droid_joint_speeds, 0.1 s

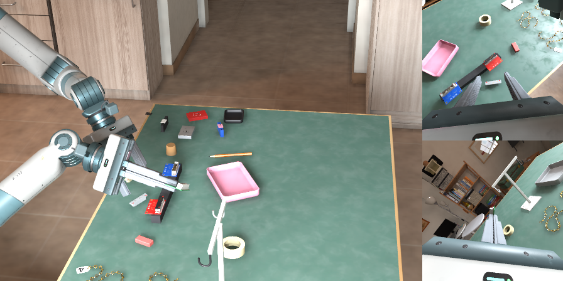R joints 17 15 -31 110 -39 -64 -69, 723 -221 183, 94 -27 -20, -31 -48 -82, 0. L joints 35 18 -58 108 -155 77 27, 602 -33 57, 46 -36 -81, -61 -79 0, 68. Torso joints 798. Camera 930 -1487 1042, -8 86 -51, 100 7 -4

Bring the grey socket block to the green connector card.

[0.00, 0.00, 0.00, 0.00, 0.00, 0.00, 0.00, 1.00, 0.00, 0.00, 0.00, 0.00, 0.00, 0.00, 0.00, 0.47, 0.000]
